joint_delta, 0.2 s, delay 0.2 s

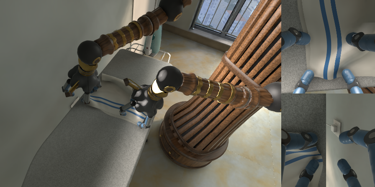R joints 8 40 -37 53 4 -80 112, 852 -197 907, 23 -24 -94, -2 -97 24, 62, tips 0 -40 178, 41 0 179, 0 41 179, -41 1 179. L joints 11 12 -35 93 16 -86 111, 646 0 912, 21 -26 -94, -10 -96 25, 94, tips 0 57 179, 56 0 179, -1 -57 178, -55 0 180. Torso joints 578. Camera 837 330 1515, -32 -54 -78, -91 41 10

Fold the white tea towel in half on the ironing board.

R504493497512494495501452t500518494i473500489m500473489r524499490 L502495500501499509495504t500500500i500500500m501496501r502498499
